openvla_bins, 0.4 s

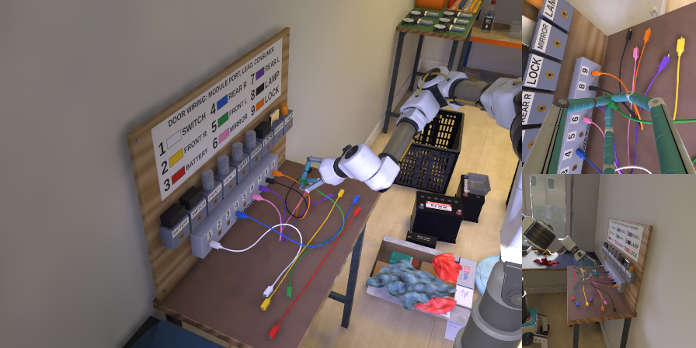R 138 18 1506, -42 18 89, 37 93 -1, 7, tips 0 -5 198, 11 5 199, -10 6 199. Base. Camera 1025, 0 -82 -58

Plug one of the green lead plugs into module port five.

78 165 113 131 81 99 9 128 128 128 128 128 128 128 128 128 128 128 128
